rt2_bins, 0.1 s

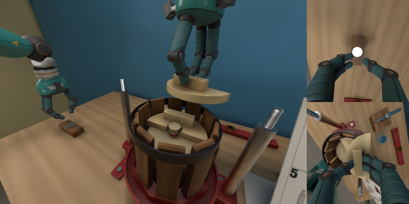R 415 -72 287, -2 1 -100, 62 -78 -2, 13, tips 0 -15 144, 12 16 146, -12 15 146. L 573 359 96, 0 0 -100, 89 -45 0, 23, tips 0 20 146, 12 -19 146, -12 -19 147. Base. Head 0 28. Camera 199 0 345, 88 0 -47, 0 -100 0

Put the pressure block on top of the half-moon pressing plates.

0 113 139 124 130 129 152 255 128 128 128 128 128 128 128 128 128 128 128 128 128 128 128 209 128 128 128 128 128 128 128 128 128 128 128 128 128 128
